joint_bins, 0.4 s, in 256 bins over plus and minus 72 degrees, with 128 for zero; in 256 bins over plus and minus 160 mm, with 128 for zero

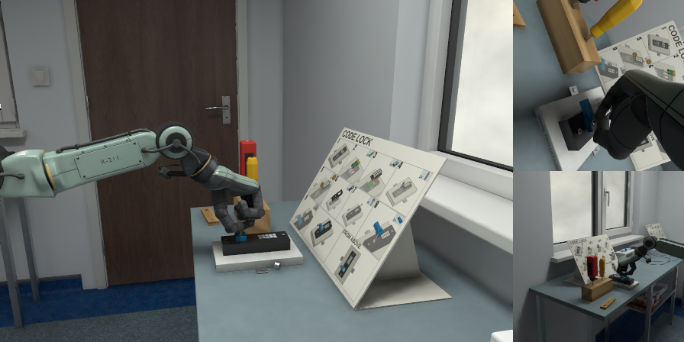R joints 10 -4 106 0 -59 -27, 559 -85 60, 10 -30 -95, 98 20 4, 0, tips 18 49 124, 26 61 127, 8 52 83, -14 50 74. Torso joints 720. Base. Camera 193 -800 398, 47 85 -24, 87 -49 -1

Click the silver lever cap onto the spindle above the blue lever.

128 128 134 128 123 128 11 126 117 130 126 143 130 128 128 130 128 127 132 128 128 128 128
